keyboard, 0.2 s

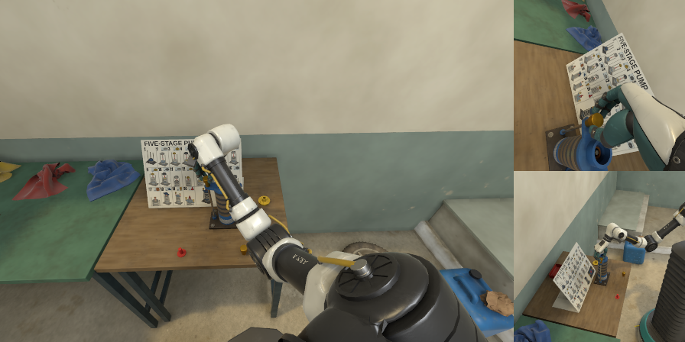R -179 514 557, 1 100 0, -77 0 64, 18, tips 15 29 124, 24 62 126, 6 63 125, -10 43 56, -22 42 51. Base. Head -42 41. Camera 756, 0 65 76, 100 0 0

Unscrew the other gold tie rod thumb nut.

> q23 x15
